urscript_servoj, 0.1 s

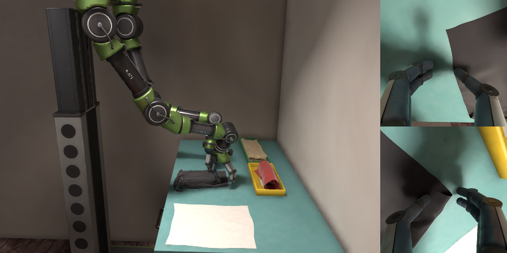R joints -21 24 51 22 -89 56, 549 -29 826, 19 -15 -97, 76 -60 24, 50, tips 0 -34 146, 12 33 146, -12 33 147. L joints -4 8 73 30 -91 71, 490 156 821, 5 13 -99, -35 -93 -14, 40, tips 0 29 145, 12 -28 146, -12 -28 146. Torso joints 768. Base. Camera 469 -1394 1491, -6 96 -28, 100 6 -1
servoj([-0.3643, 0.4261, 0.8893, 0.3846, -1.5578, 0.9721]) # right
rq_move(155) # right
set_thumb([0.000, -0.034, 0.146]) # right
set_index([0.012, 0.033, 0.146]) # right
set_middle([-0.012, 0.033, 0.147]) # right
servoj([-0.0706, 0.1407, 1.2737, 0.5292, -1.5841, 1.2416]) # left
rq_move(174) # left
set_thumb([0.000, 0.029, 0.145]) # left
set_index([0.012, -0.028, 0.146]) # left
set_middle([-0.012, -0.028, 0.146]) # left
set_torso([0.768])
set_base([0.000, 0.000, 0.0000])

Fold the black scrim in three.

servoj([-0.3453, 0.4252, 0.8927, 0.3793, -1.5666, 0.9560]) # right
rq_move(153) # right
set_thumb([0.000, -0.035, 0.145]) # right
servoj([-0.0727, 0.1405, 1.2707, 0.5241, -1.5789, 1.2434]) # left
rq_move(169) # left
set_thumb([0.000, 0.031, 0.146]) # left
set_index([0.012, -0.028, 0.147]) # left
set_base([0.000, 0.000, 0.0003])
